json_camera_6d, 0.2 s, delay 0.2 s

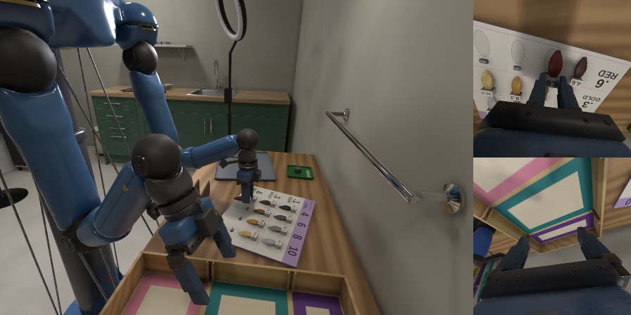R -38 201 422, 40 90 19, 40 -35 85, 94. L 41 147 884, 2 92 39, 37 -37 85, 25. Base. Camera 540, 2 -92 -39
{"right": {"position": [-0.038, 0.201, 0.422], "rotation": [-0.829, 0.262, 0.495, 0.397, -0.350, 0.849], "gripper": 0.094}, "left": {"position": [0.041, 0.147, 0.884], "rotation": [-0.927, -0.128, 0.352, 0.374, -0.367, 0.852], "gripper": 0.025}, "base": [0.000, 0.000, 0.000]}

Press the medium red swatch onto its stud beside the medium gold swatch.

{"right": {"position": [-0.038, 0.200, 0.422], "rotation": [-0.828, 0.262, 0.495, 0.396, -0.350, 0.849], "gripper": 0.094}, "left": {"position": [0.042, 0.153, 0.875], "rotation": [-0.906, -0.153, 0.394, 0.422, -0.354, 0.834], "gripper": 0.012}, "base": [0.000, 0.000, 0.000]}
